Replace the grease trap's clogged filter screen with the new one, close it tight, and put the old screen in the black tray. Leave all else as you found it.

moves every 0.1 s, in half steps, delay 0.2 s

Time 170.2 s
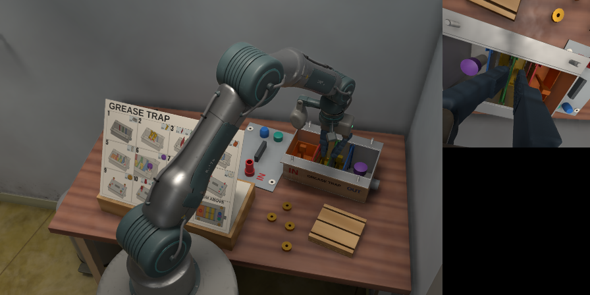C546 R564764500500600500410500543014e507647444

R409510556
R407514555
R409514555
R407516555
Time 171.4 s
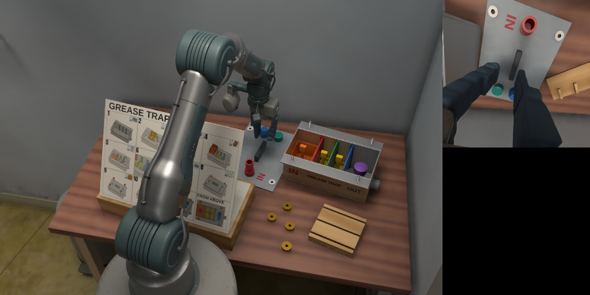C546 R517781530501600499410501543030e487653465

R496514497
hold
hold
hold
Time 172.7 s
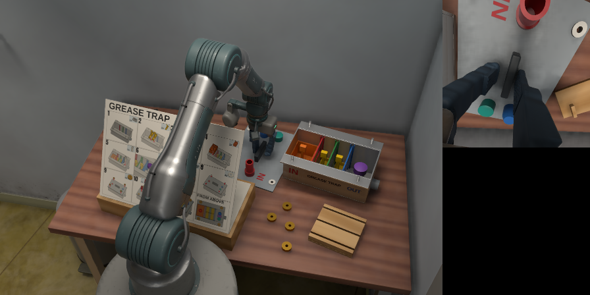C546 R518798530500600500410500543030e491662471

hold
hold
R498496496500500500480
hold
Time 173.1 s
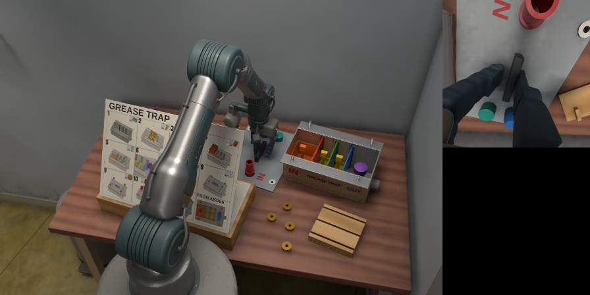C546 R518798530500600500410500543020e491663471

hold
hold
hold
R499496498
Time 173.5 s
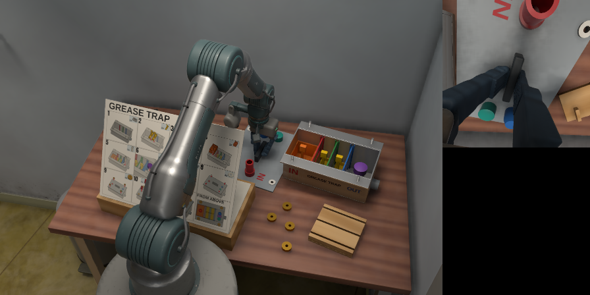C546 R518798530500600500410500543013e491662471

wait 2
R497482499
R496468500
R490450503
R486440503
R484436503
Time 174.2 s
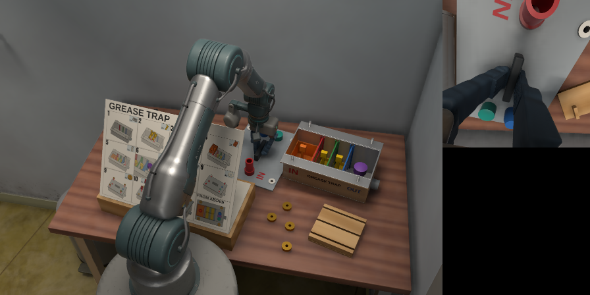C546 R518794530499600500410499543013e490660470

R488436503
R494430501
R501420497
R508408494500504500500
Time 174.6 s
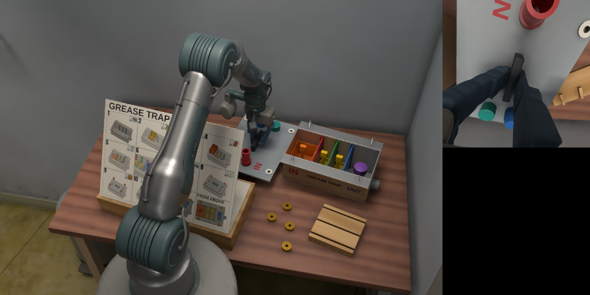C546 R516782531500600500410500543013e487653465

R515406490500508500500
R522418487500512500500
R529436483500516500500
R535458481499520498500
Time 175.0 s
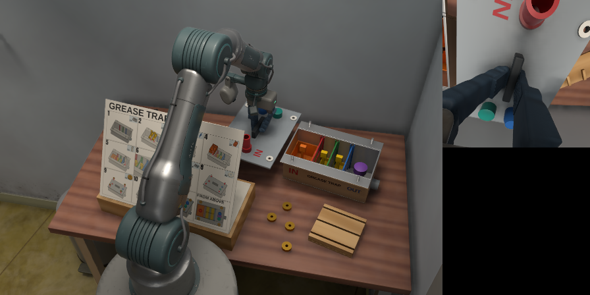C546 R518766530499600500412499547013e485645458

R537474480501522497500
R537486481500522500500
R535488480500520500500
R535488481500520500500
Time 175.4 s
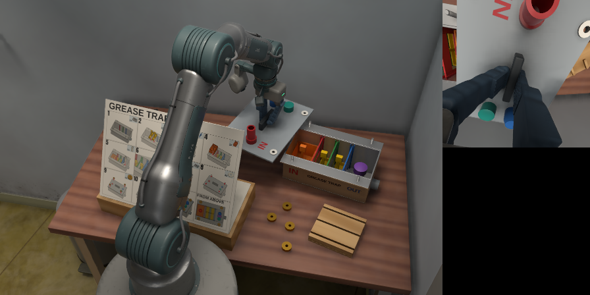C546 R525759527500600500419500559013e488643455

R533490481502522499500
R534492481502522499500
R534492481499520499500
R534494482499520499500
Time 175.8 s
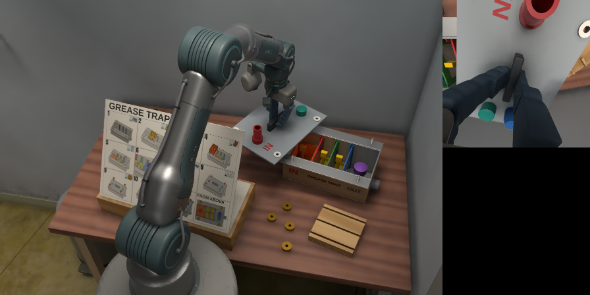C546 R533758524499600501429499571013e491643453

R533494481500522500500
R531494482501522498500
R532492482501520498500
R532492483500520500500
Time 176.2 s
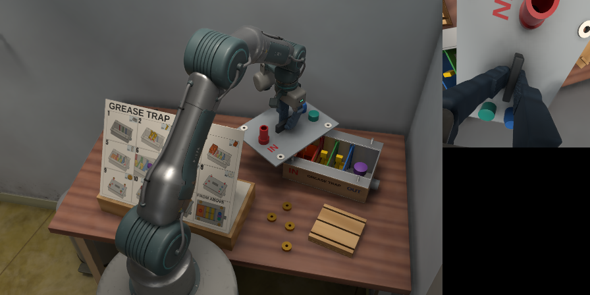C546 R540758520499600500441500580013e494644452

R533494483500522500500
R533494480500522500500
R533494482501520498500
R531494482501520498500
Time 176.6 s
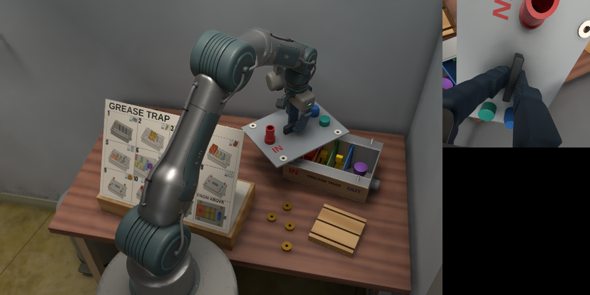C546 R547758517500600500455500589013e497645450

R532494482498520499500
R531494482498520499500
R532494482500520500500
R532494481500522500500
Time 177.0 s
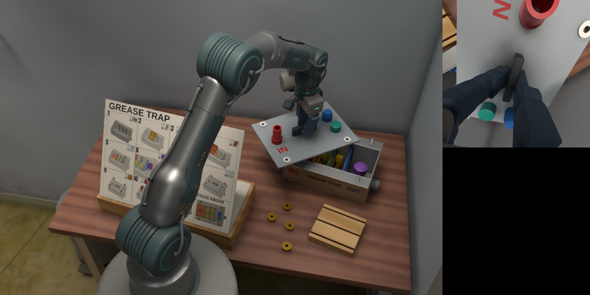C546 R554758514500600500468500595013e501646449

R532492482500522500500
R531494483500520498500
R532494484500520498500
R532494481500520500500
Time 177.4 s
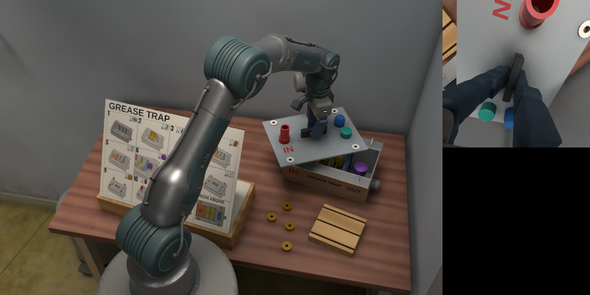C546 R560758511500600500482500598013e504648448

R531494482500520500500
R528494484500520500500
R523494485500520498500
R518494486500518498500
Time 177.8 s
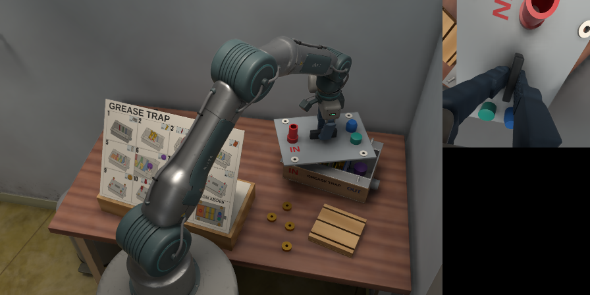C546 R567758508500600500496500600013e508649447

R514496490500516500500
R512496491500516500500
R512496493500516500500
R507496493500516500500
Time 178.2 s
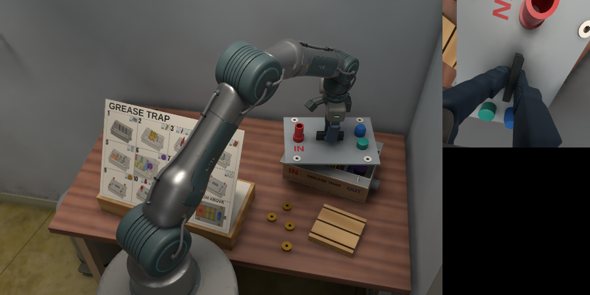C546 R571758506500600500510500599013e509650447

R505496493500516500500
R505496495502516500500
R505496495502516500500
R503496495500514500500
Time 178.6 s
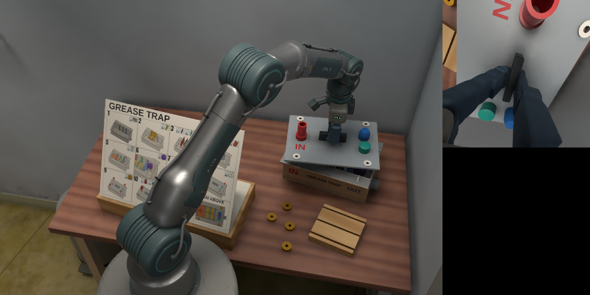C546 R573759505500600500520500598013e510651446

R501496496500514498500
R501496496499514498500
R501496496500514500500
R501496496500514500500
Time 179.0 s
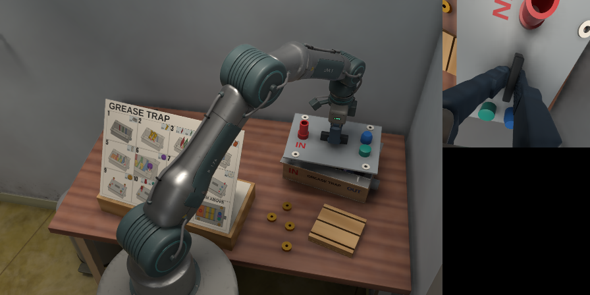C546 R574759505500600500531500595013e511651446

R499498498500514500500
R497500499500512500500
R497504497500510500500
R498510496
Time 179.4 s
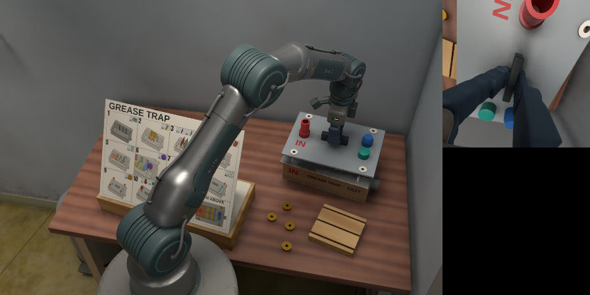C546 R574760505500600500541500591013e511652446

R498514496
hold
hold
hold
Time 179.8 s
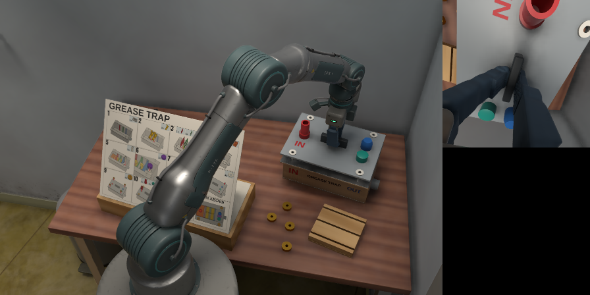C546 R574763505500600500543500590013e512653447

hold
hold
R499496498
hold
R498498496
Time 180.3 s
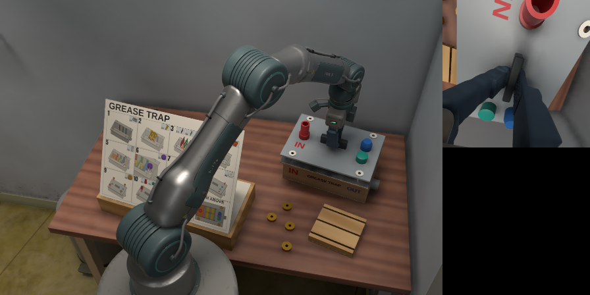C546 R574763505500600500543500590013e512653447

R498500496
R498504496
R499504498
R497504499
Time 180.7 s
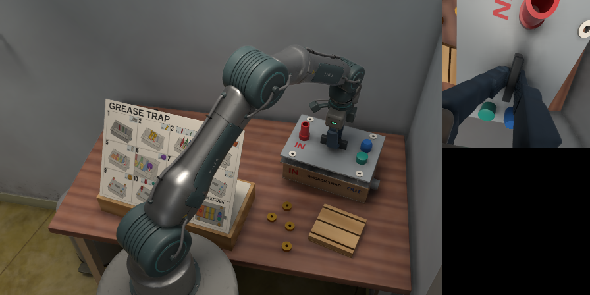C546 R574764505500600500543500590013e512653447

R496502497
R496502497
R498502496
R499502498
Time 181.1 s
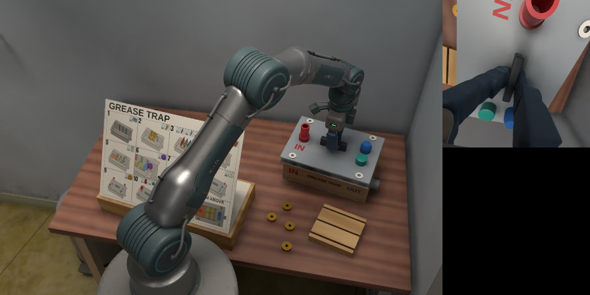C546 R574766505500600500543500590013e513654448

hold
hold
hold
R498498496
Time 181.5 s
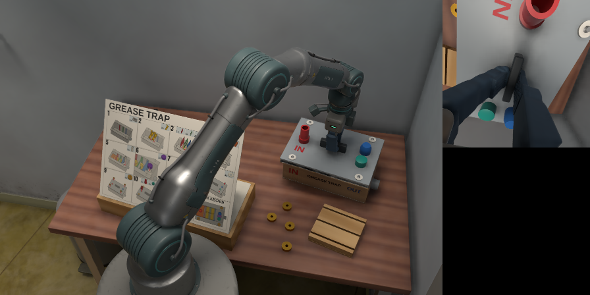C546 R574767505500600500543500590013e513655448

R498504496
R498510496
R498508496
R498502496
hold
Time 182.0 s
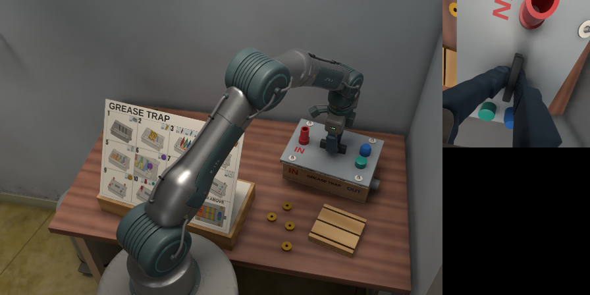C546 R574769505500600500543500590013e513656449

hold
R499494498500500500500
hold
hold
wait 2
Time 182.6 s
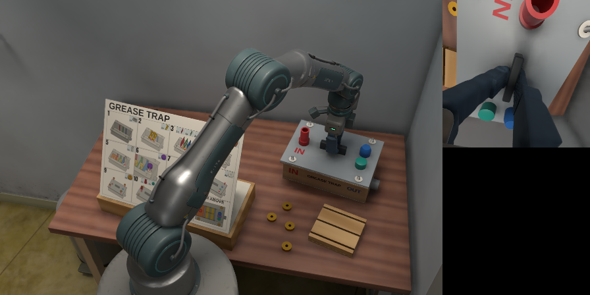C546 R574769505500600500543500590013e514656449

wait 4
R498496496500500500511
hold
hold
hold
R497492499
R499480503501500502500
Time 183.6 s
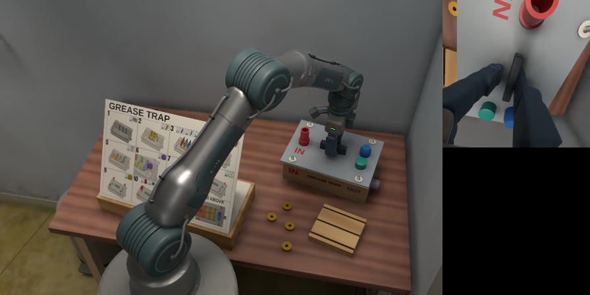C546 R574769505500600500543500590024e514656449

R499464503
R500450500500496500500
R496452497500476500500
R496466495502446499500
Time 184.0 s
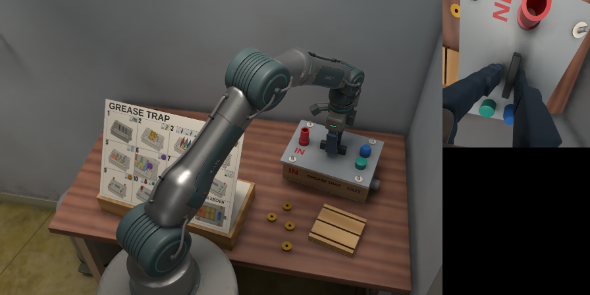C546 R575765506500600500543500590024e513654448

R489482489500424500500
R485488483500416500500
R475488475500412500516
R463490461500412500500
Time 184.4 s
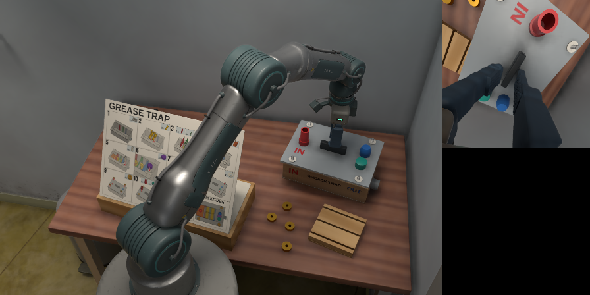C546 R573759504500600500505500600024e510651446

R452492451500412500500
R446494447500412500500
R445496446500410500500
R445496444500410500500
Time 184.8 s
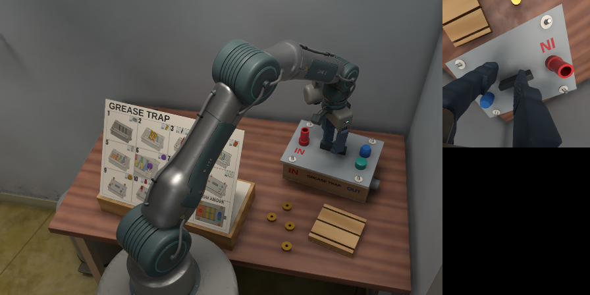C546 R566758497500600500446500584040e505643440

R446498444500410500500
R447498444500412500500
R447500446497412499500
R448504445498412501500
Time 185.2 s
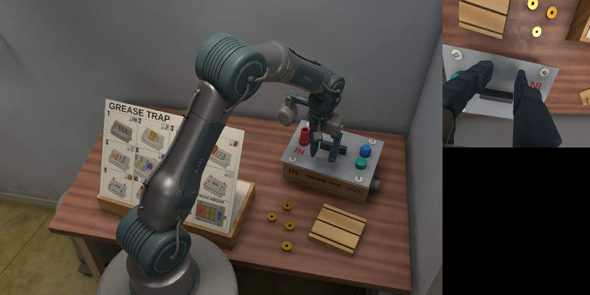C546 R555758486500600501407500536040e498635433

R444516449498410500500
R439530453500410500500
R438552459500418500500
R443578468500432500500
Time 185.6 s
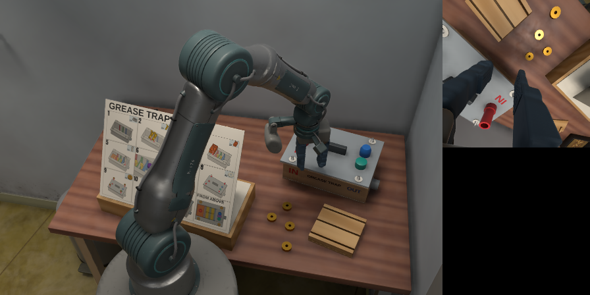C546 R544760476500600500403500474040e492630428

R458598476498452499500
R474606485500472500500
R486596492500486500500
R494574495
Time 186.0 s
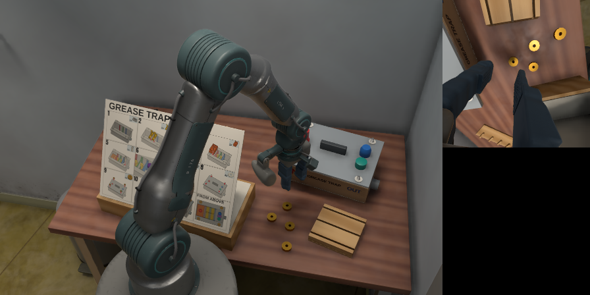C546 R534777470500600500423500436040e497635434

R497544497
hold
hold
hold
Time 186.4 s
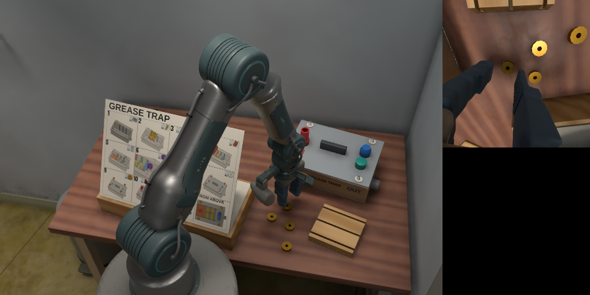C546 R533791470500600500426500433040e502641440

R499498499
hold
R500500500
hold
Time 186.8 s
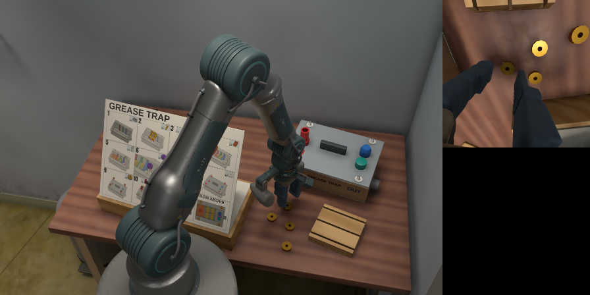C546 R533791470500600500425500433040e502641440

hold
hold
R500516497
R501536496
R501546496499498501500
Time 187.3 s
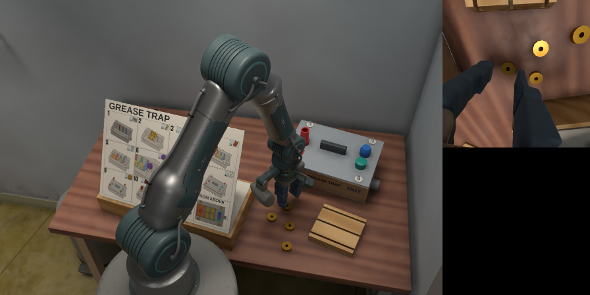C546 R534792470500600500425500433040e503642440

R500538497500498500495
R500522500
R501508501
R503500503
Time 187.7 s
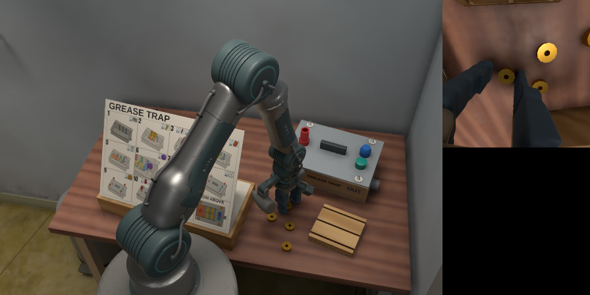C546 R534800470500600500426500433039e508647444

hold
hold
R499498499500500500486
hold
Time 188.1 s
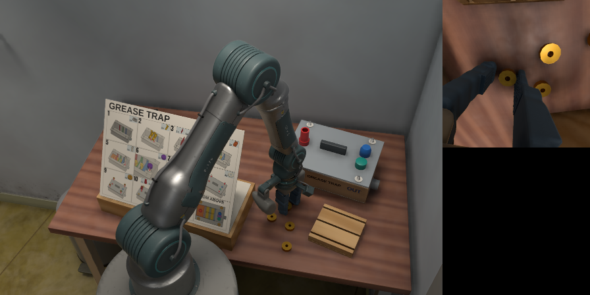C546 R534801470500600500426500433031e508648445

hold
hold
R500498497500500500494
hold
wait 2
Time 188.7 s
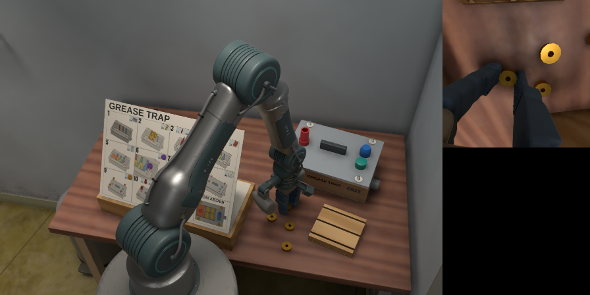C546 R534801470500600500426499433027e508648445

hold
R497496497
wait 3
R498476496
R500452497500496500500
R500420500500488500500
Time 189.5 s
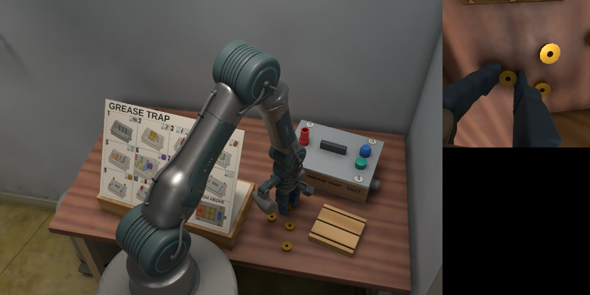C546 R534799470500600500426499433027e507647444

R500402503500480500500
R503390508500476500500
R507390516500472500500
R513396534500468500500
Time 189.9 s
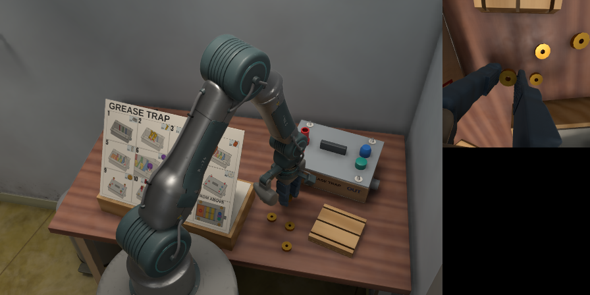C546 R535784471500600500433500426027e498636436

R520408551500462500500
R529424570500456500500
R536438583500452500500
R539450590501450502500
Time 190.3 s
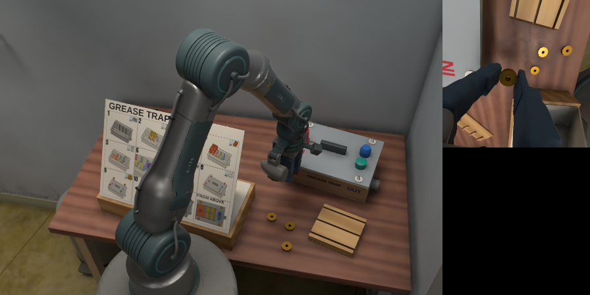C546 R539763481500600499456500410027e491631432

R539458594502446499500
R540468597502444499500
R541476600502444500500
R544490601502446500500
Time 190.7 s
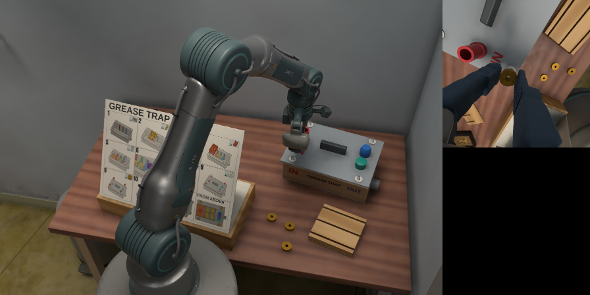C546 R547754500499600499493499400027e495637440

R544500599502446498500
R540516591502444498500
R532526577502442498500
R520534549504450499500
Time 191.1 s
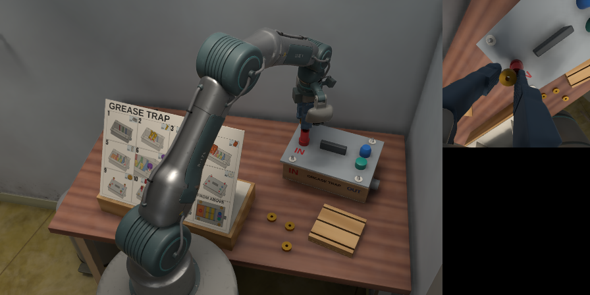C546 R556755521499600499531499405027e502650453

R510532522503462499500
R501518503503478499500
R499504497
R498498496
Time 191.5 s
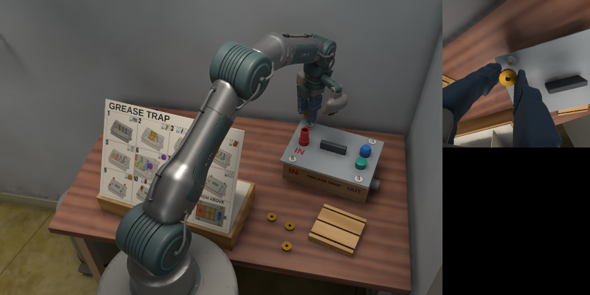C546 R559761528499600499556500417027e505658459

hold
hold
R507504505
R515512510
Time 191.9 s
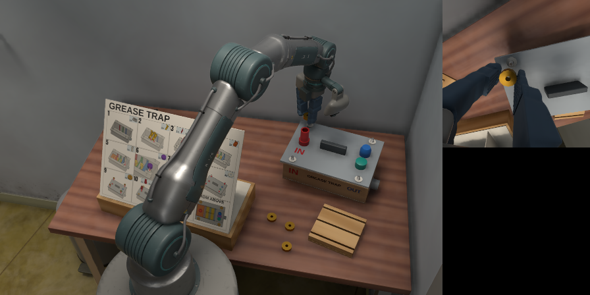C546 R559761528500600500557500418027e505658459

R513520509
R507520505
R500510500501500498500
R499500497
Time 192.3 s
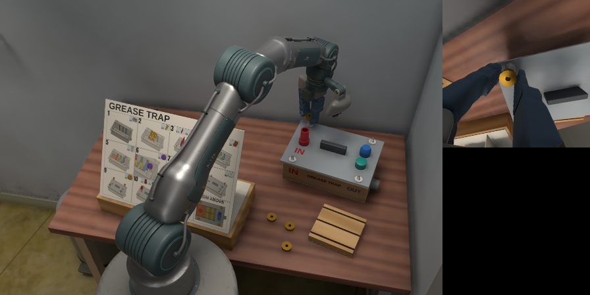C546 R562765530499600499557500418027e508662461

hold
hold
hold
R497498498
hold
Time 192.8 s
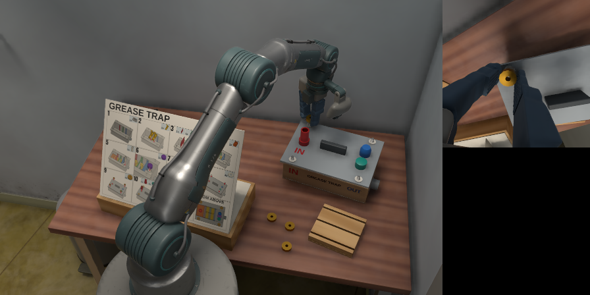C546 R562766530500600500557500418027e508662461

R498502499
R499504497
R499506497
R498506496
R497506498
